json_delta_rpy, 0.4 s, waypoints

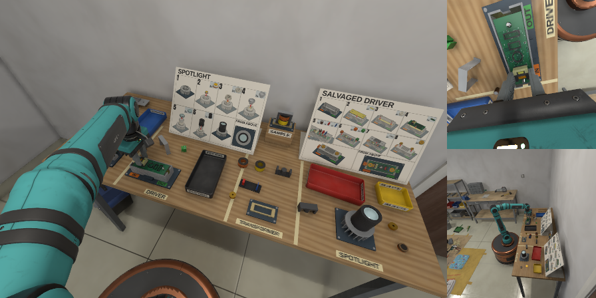R 382 350 76, 0 0 -100, -95 -32 0, 29. Base. Camera 158 -193 674, 56 40 -73, 60 -80 2

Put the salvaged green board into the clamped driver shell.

{"arm": {"position": {"x": 0.2, "y": 0.0, "z": -11.4}, "rotation": {"roll": 0.0, "pitch": 0.0, "yaw": 0.3}, "grip": 0.00}, "base": {"forward": -0.1, "left": 0.4, "turn_left": 0.0}}
